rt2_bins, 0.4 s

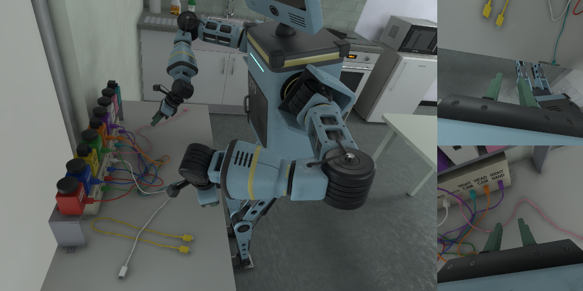R 488 -141 106, 57 -9 -82, -15 -99 0, 34. L 316 392 199, -32 -28 -90, 4 -96 29, 34. Base. Camera 464 895 798, -21 -76 -62, -98 17 13

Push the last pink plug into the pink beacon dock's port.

0 103 84 120 128 132 44 176 128 128 128 128 128 128 176 128 128 128
